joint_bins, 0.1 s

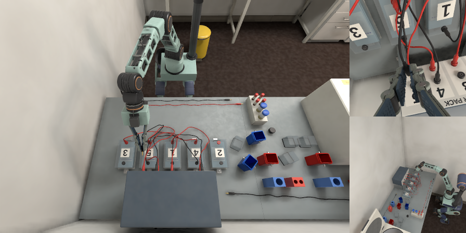R joints 20 25 5 69 10 54 -22, 702 -141 222, 56 3 -83, -5 100 0, 10. Torso joints 136. Base. Camera 887 5 889, -44 0 -90, 0 100 0

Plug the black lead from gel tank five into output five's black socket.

125 137 126 117 126 130 133 0 128 128 128 128
